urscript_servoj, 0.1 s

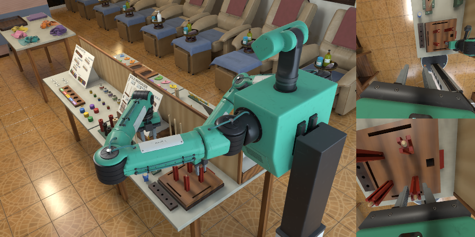R joints 72 -2 -124 81 -106 55 -88, 452 86 939, 0 0 -100, 3 -100 0, 38. L joints 99 76 -96 125 94 -91 33, 445 370 1310, -1 -1 -100, -28 -96 1, 38. Torso joints 935. Base. Camera -541 856 2166, 69 -45 -57, -58 -81 -7
servoj([1.2644, -0.0382, -2.1723, 1.4164, -1.8465, 0.9605, -1.5290]) # right
rq_move(168) # right
servoj([1.7266, 1.3329, -1.6686, 2.1839, 1.6411, -1.5923, 0.5677]) # left
rq_move(168) # left
set_torso([0.935])
set_base([0.000, 0.000, 0.0000])

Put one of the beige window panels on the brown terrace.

servoj([1.3168, -0.0193, -2.1492, 1.4880, -1.8300, 0.9917, -1.5053]) # right
set_base([0.000, 0.000, -0.0002])
